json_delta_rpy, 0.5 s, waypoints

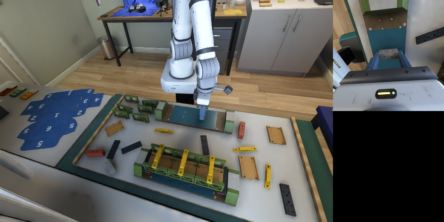R 417 139 70, 0 0 -100, 99 -13 0, 54. Camera 926 112 599, -67 -19 -72, -18 98 -10

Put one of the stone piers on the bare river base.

{"arm": {"position": {"x": 0.2, "y": 0.0, "z": -18.5}, "grip": 0.41}}
